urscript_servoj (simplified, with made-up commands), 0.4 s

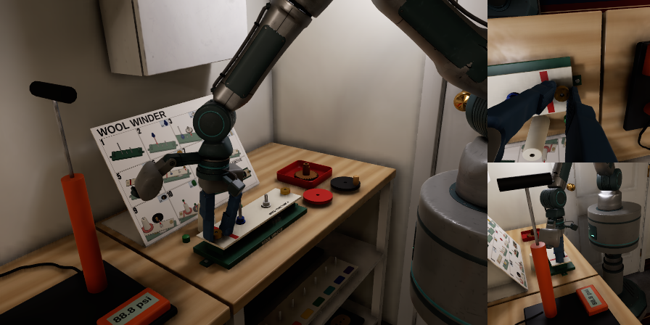R joints -42 41 101 6 32 56, 461 402 61, 5 11 -99, 33 94 12, 23. Torso joints 150. Base. Camera -129 870 517, 66 -65 -37, -71 -70 -6
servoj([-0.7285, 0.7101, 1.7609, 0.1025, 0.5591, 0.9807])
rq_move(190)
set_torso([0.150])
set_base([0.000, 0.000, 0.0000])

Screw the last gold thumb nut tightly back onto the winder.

servoj([-0.7262, 0.7086, 1.7673, 0.1134, 0.5467, 1.0005])
rq_move(159)
